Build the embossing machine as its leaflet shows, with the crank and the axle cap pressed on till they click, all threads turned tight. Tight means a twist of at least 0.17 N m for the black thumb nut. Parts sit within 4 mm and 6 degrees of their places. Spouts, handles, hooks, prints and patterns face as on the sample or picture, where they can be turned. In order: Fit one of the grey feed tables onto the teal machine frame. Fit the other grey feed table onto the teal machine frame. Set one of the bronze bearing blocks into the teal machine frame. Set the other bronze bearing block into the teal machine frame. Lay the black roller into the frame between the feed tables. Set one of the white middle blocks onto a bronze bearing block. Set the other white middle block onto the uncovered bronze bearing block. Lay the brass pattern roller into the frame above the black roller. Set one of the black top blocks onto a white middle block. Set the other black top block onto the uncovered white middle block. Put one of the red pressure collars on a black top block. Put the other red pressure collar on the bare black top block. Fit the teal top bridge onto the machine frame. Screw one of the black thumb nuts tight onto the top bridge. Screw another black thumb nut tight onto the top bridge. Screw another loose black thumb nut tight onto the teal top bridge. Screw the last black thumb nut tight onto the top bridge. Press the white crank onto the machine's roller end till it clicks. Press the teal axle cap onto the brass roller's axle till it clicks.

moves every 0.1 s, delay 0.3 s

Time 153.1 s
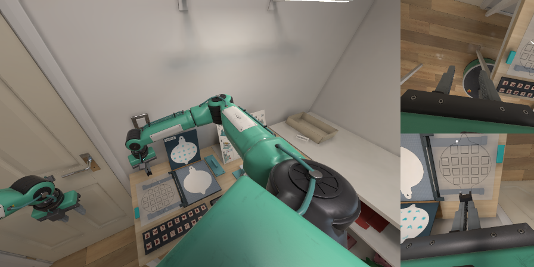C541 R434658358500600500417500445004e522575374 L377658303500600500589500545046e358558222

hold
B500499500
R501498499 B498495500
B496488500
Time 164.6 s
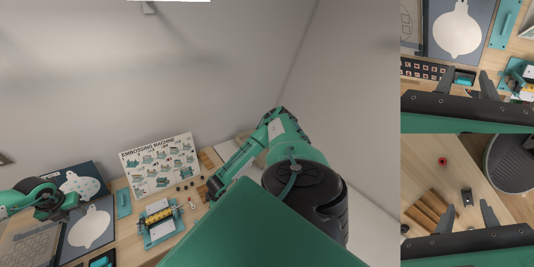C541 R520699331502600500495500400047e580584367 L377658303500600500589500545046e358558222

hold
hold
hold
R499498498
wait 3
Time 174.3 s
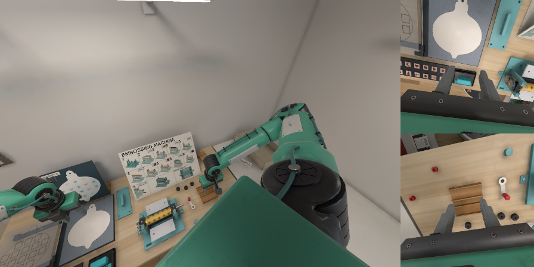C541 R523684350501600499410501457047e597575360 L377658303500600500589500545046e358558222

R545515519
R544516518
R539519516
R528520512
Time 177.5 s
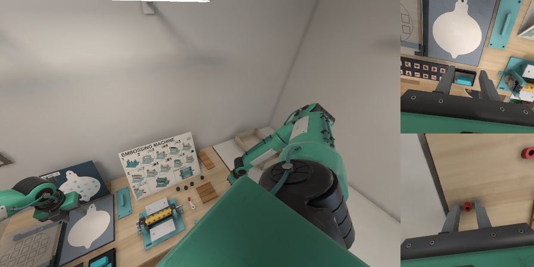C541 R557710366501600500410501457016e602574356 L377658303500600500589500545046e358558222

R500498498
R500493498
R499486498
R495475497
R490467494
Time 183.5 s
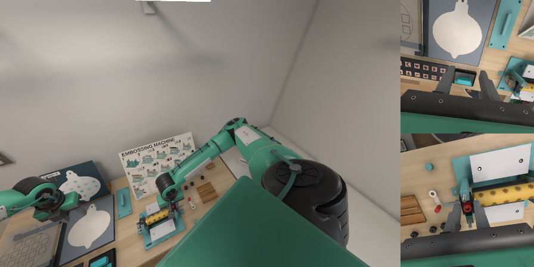C541 R468684325501600500409501458025e543598369 L377658303500600500589500545046e358558222

R507473500
R517483501
R528492504
R539502505
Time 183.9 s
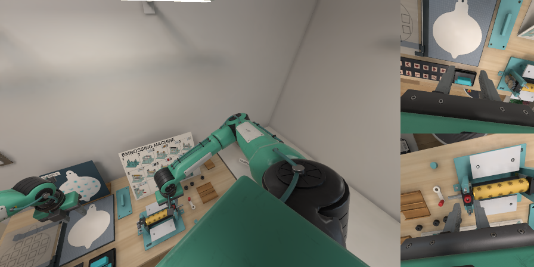C541 R469674325501600500409501458025e545592372 L377658303500600500589500545046e358558222

R546511507
R550516508500500500522e545491494
R551518508
R549518508
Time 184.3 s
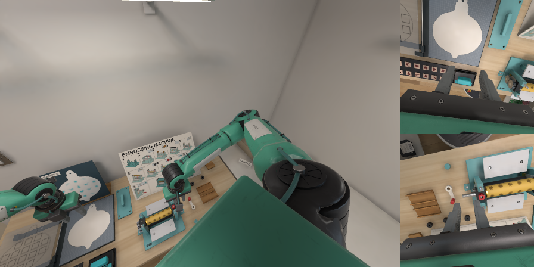C541 R482672327501600500409501458025e560589371 L377658303500600500589500545046e358558222

R549518507
R549518507
R550518507
R550518507
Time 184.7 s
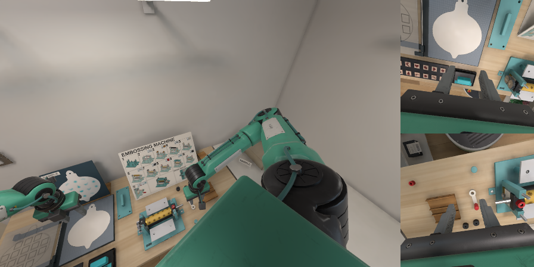C541 R505681331501600500410501457047e580584367 L377658303500600500589500545046e358558222

R549519508
R545521507500499500500
R540523506
R529523504e505497497
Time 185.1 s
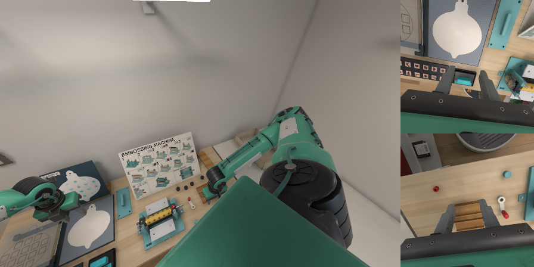C541 R527689335501600500410501457047e596578360 L377658303500600500589500545046e358558222

R518522502
R507517501
R503511499
R500505498
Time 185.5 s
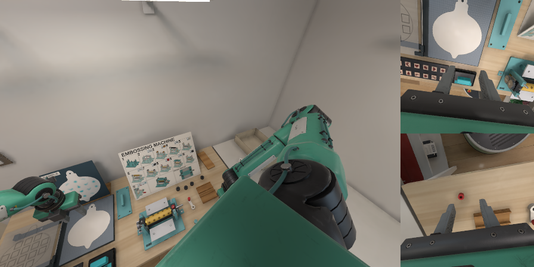C541 R539698337501600500410501456047e600577358 L376658303500600500589500545046e358559223

hold
hold
hold
hold
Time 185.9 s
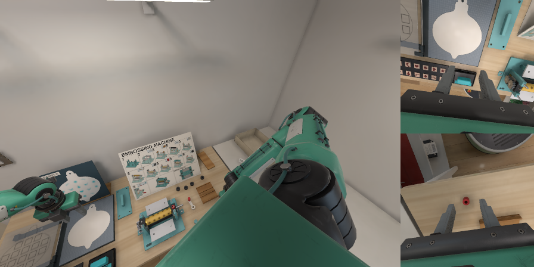C541 R541703337501600500410501456047e599579358 L377658303500600500589500545046e358559223

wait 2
R499499499
hold
R500499499
hold
R500500499500500500481
R501504500 L500494498
R501509502500501500500 L500491499
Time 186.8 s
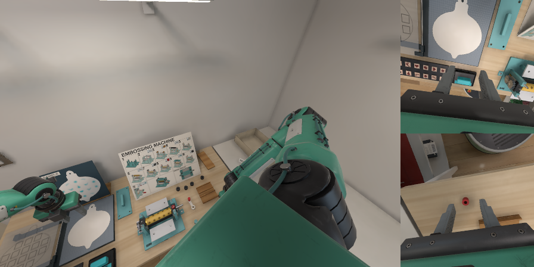C541 R540703338501600500410501456047e599579358 L377658303500600500589500545046e358559223

R501513502 L502492504
R501515501 L504499509
R501512500 L507510518
R501507500 L509521524
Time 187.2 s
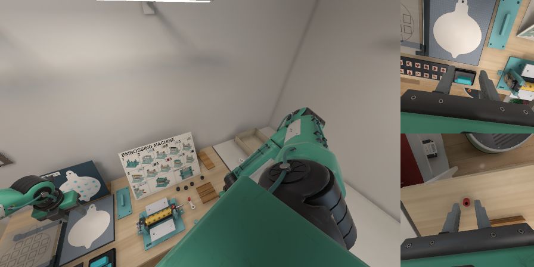C541 R541706339502600500410501457028e597581359 L377656304500600500589500545046e358557223

R500503499 L511528530
R500500499501500500472 L512533534
R500499499 L513536536
L513536535
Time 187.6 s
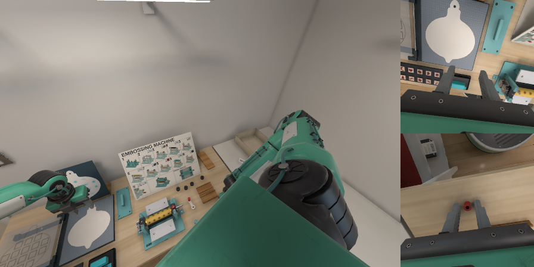C541 R541710339501600500410501457028e596583359 L381665316500600500589500545046e362564233

L513535535
L512535535
L511534531
R500498498 L509532527
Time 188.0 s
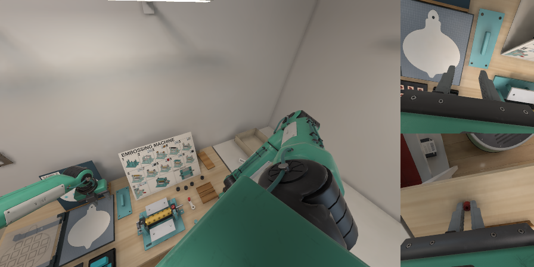C541 R541710339502600500410502457013e596583359 L386679330500600500589500545046e374577249

R500494498 L506526519501499500500
R500487499 L504520510
R498474498 L501513503
R495463497 L500507499
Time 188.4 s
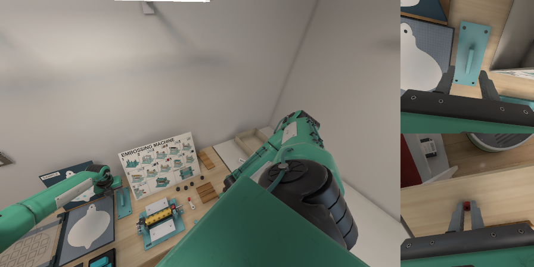C541 R541709338502600500410502457013e596583358 L390693342500600500589500546046e388590260

R490455495 L499502498
R484453494
R475456492
R468460490
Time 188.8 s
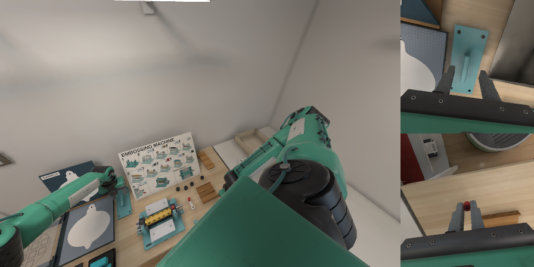C541 R538693338501600500410501457013e601575356 L390697343500600500589500546046e391594262

R460467488e478505515
R457474487
R453480486
R452485484
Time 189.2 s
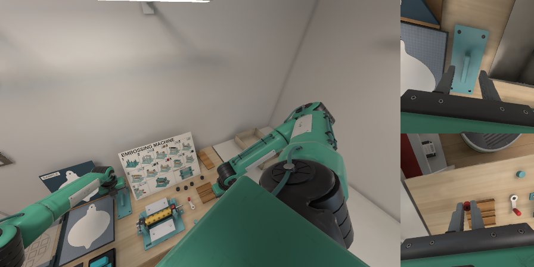C541 R526679335501600500410501457013e599574359 L390697343500600500589500546046e391594262

R450490484
R450494485
R450497485e443519514
R450498485
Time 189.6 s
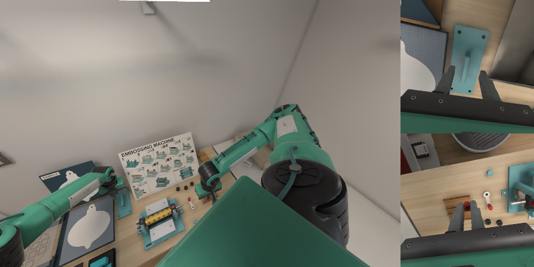C541 R505673329502600500410502457013e581582367 L390697343500600500589500546046e392594262

R450499484
R449500484
R448500484e443514500
R450500485e444510497
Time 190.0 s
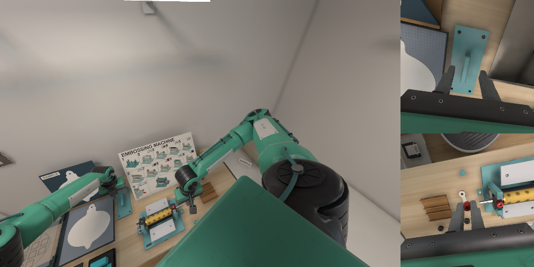C541 R484672323502600500409502458013e557590371 L390697343500600500589500546046e392594261

R450499485
R450500484
R449500485
R450500485
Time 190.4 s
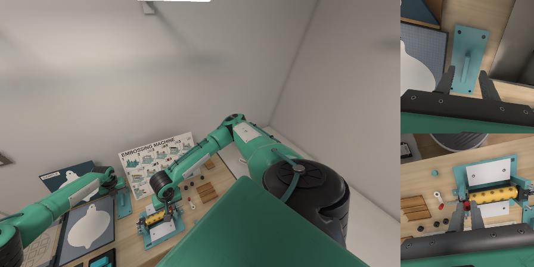C541 R460672316502600500409502458013e534595370 L390697343500600500589500546046e392594261

R456502487e457504486
R463504488
R474507492
R486510494
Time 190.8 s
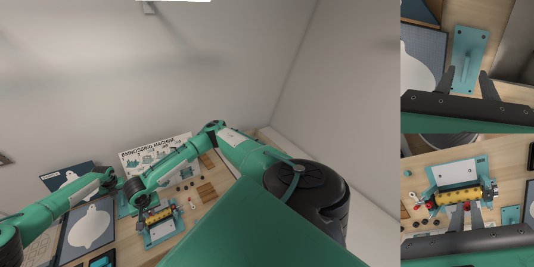C541 R442673311502600500409502458013e514599364 L390697343500600500589500546046e392594262

R495509497
R499506499
hold
hold
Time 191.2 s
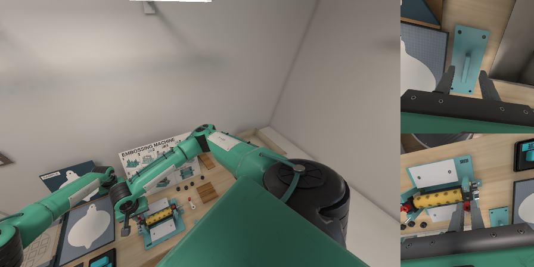C541 R434677309501600500409501458013e508601360 L390697343500600500589500546046e392594262

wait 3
R501500499
L501498498
hold
hold
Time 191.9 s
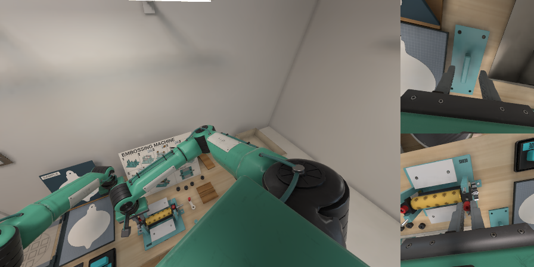C541 R434678309501600500409501458013e508602360 L390697343500600500589500546046e392594262

L500499498
hold
R501503498
R501507498
R501509498
